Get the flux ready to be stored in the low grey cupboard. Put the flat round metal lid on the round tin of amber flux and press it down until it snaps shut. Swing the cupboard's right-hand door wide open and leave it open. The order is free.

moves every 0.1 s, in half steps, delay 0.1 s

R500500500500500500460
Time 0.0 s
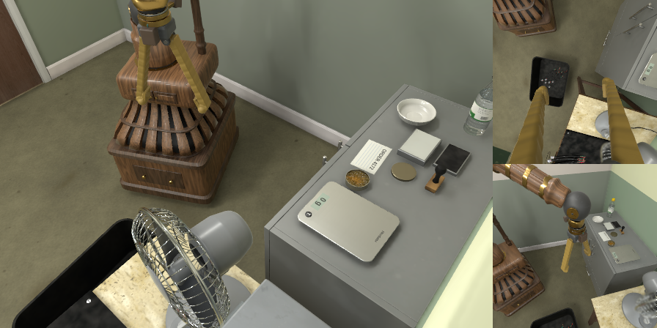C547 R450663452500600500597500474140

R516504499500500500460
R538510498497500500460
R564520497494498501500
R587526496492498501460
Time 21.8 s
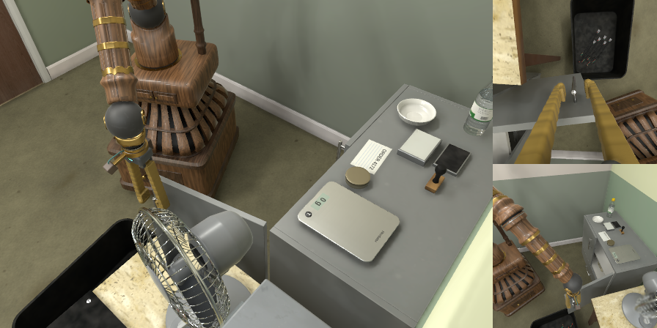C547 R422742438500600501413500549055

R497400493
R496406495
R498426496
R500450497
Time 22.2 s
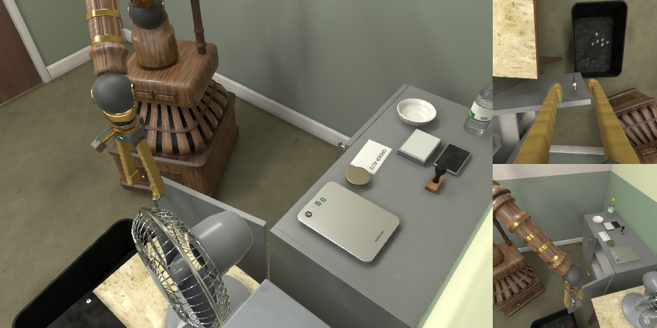C547 R421721437500600500413500549070

R498474499
hold
hold
hold
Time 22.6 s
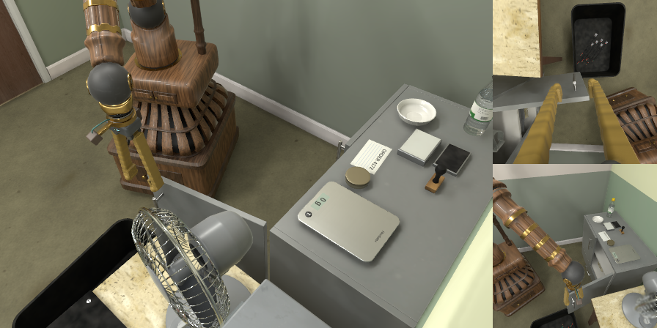C547 R421716437500600501413500549070

hold
hold
hold
hold
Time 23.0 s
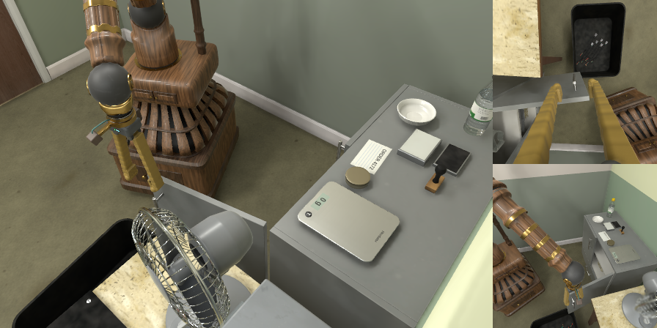C547 R421717437500600501413500549070

hold
hold
hold
hold
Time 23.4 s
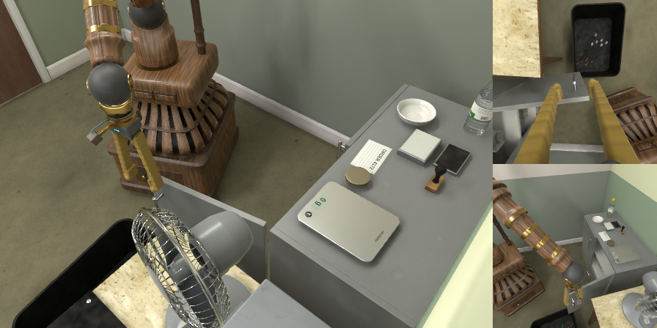C547 R421717437500600501413500549070

done
